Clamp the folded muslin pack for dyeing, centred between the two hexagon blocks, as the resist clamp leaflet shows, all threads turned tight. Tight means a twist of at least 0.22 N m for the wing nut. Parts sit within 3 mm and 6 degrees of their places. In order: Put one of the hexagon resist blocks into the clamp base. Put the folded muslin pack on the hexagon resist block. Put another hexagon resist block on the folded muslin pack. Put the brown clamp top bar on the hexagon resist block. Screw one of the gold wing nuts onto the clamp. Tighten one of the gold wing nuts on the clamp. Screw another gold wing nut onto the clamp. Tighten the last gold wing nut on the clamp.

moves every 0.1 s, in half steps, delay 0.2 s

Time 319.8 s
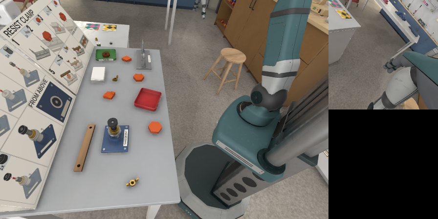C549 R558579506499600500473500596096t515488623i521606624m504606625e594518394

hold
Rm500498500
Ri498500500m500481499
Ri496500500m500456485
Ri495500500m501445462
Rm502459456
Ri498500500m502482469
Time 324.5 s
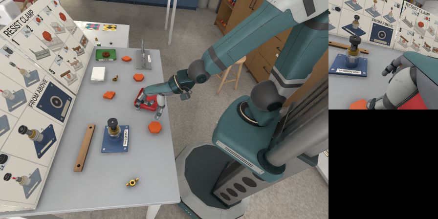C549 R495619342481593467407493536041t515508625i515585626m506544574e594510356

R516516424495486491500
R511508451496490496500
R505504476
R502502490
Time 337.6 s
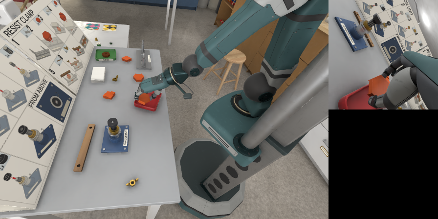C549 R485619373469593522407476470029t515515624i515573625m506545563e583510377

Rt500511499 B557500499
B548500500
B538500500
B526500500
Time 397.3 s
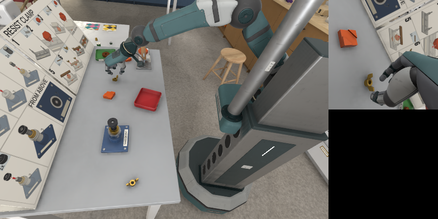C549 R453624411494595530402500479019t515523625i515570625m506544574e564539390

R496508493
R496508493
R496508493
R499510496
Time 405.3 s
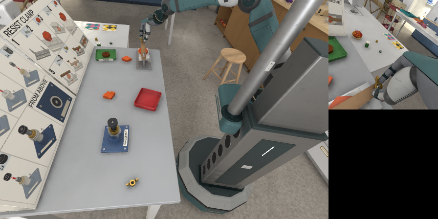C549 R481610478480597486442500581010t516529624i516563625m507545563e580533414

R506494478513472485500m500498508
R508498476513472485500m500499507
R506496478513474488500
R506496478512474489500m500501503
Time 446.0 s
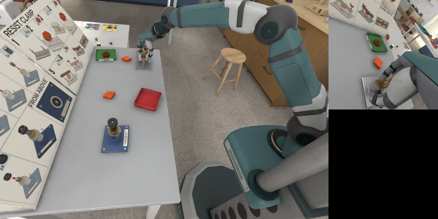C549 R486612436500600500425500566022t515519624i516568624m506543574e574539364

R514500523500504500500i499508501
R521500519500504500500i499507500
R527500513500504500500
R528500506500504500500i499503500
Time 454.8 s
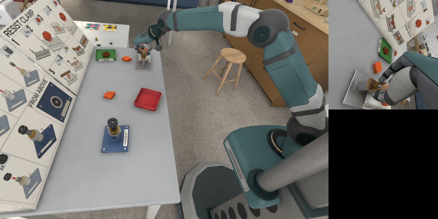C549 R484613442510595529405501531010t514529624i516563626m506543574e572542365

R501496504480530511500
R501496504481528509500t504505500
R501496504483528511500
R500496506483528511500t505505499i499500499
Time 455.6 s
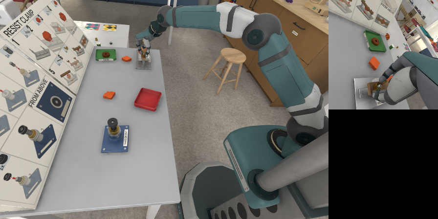C549 R484613442500600500425500567011t513528625i515564625m506543574e572544367

R504498504487528515500t505506499i500501500
R504496504487530518500t504508498i501496499m500500499
R504496504487530518500t504512497i501490497m500500497
R506498506488530520500t506517496i502485496
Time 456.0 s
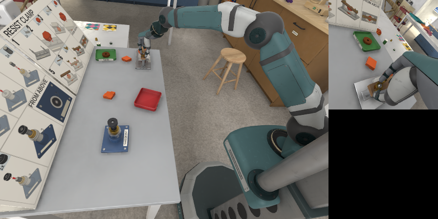C549 R484613442489599491440500580010t511529624i516564625m506544574e573543367

R507498504488530520500t507518495m500500497
R507498504490530521500t508516496m500500497
R507498504491528522500t508512497i500491497m500500497
R507500504491528525500t508506499i500497499m500500497
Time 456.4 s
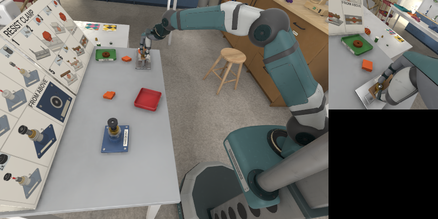C549 R484613442473595487458500591000t508535623i517557624m506544570e575540366

R510502504491528525500t508504500i499500500m500500497
R507500504494518517500t509502500i499501500m500500497
R506500506t509501501i498502500m500501498
Ri498502501m500501500
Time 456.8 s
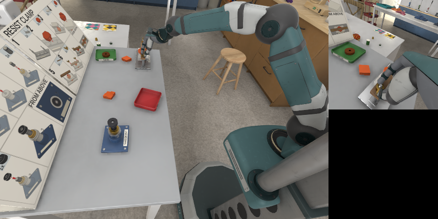C549 R484613442456589488474500596000t506536622i517558624m506544566e577537364

Rt509500502i498503501m500500502
Rt509499502m500499503
R506502506502496493500t510500501m500499504
R504502504505488487500
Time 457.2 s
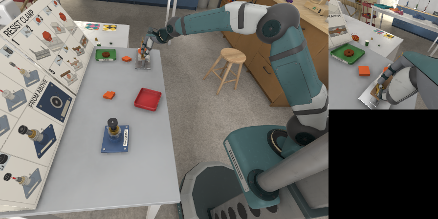C549 R483613442456589488474500596002t505534623i517558624m506544567e577537364

R504502504505486485500m500500503
R504500504505484485500
R504500504505484485500t508498501i498504501m500500502
R504500504505484485500t508494501i498508501m500500502
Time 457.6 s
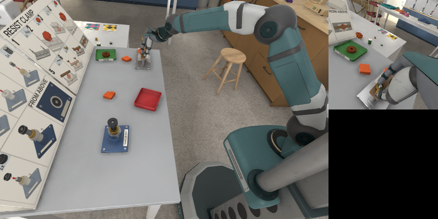C549 R483613442466593487464500593002t507534623i517558624m507543571e576539365

R504500504506484486500t507491501i498511501m500500502
R504500504506484486500t507491501i498511501m500500502
R501500501505484487500t506493501i499509501
R501500501506484489500t505495500i498507500
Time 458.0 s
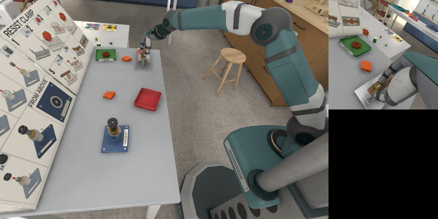C549 R484613442477597488453500588013t512527624i516565625m507543574e575541366

R503500503506484489500t504497500i498506500
R501496501506484489500t503493500i499509500
R501478501504490493500t499493500i499510499
R501454499t498496500i500505500
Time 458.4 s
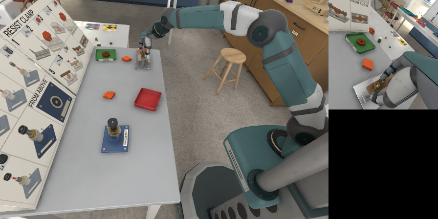C549 R484613443486599490443500583023t518521624i514574625m507543574e574542367

R507428493504498502500i501500500
R514418486510496504500t499494500i501504500
R526424475517492509500t499482500i500516500
R535442467522490512500t499472499i500526499
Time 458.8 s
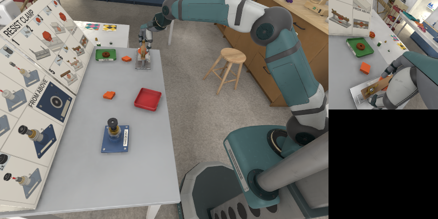C549 R486600442486599494441497581031t516516624i515579625m507543574e577537364

R541460461527490513500
R543472461529490513500t500488498i501510498
R543476461529490513500
R541478461528490512500
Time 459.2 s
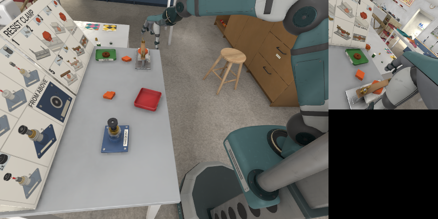C549 R493590435476597511436476573070t515489623i515604624m507543574e589523353

R539480463527492511500
R535482467524494510500
R526486475518496508500
R517492483513496505500
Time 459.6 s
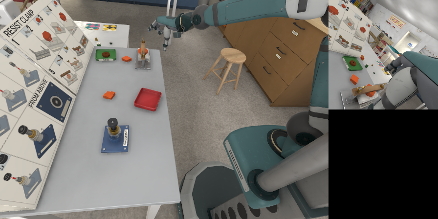C549 R501586428467590528435457563071t515488623i515603625m507543574e599516343

R509496492
hold
R500500500500500500500
hold
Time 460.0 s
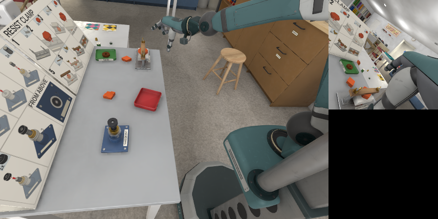C549 R503584426465588533435452559071t515488623i515603625m507543574e602514341

hold
hold
hold
hold
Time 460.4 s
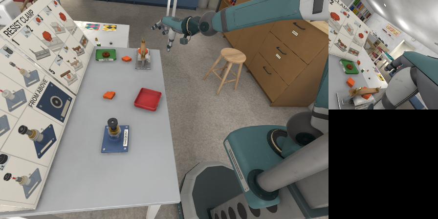C549 R503584426464588533435452559071t515488623i515603625m507543574e602514341

hold
hold
hold
hold
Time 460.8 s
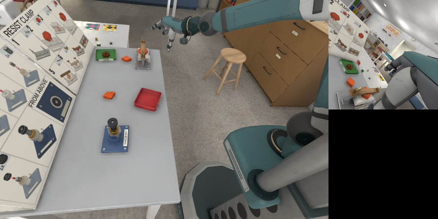C549 R503584426464588533435452559071t515488623i515603625m507543574e602514341

hold
hold
hold
hold
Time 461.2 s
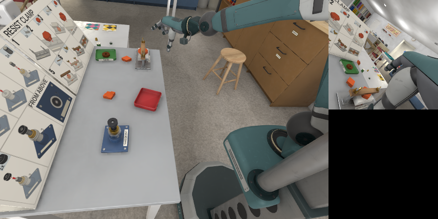C549 R503584426464588533435452559071t515488623i515603625m507543574e602514341

done
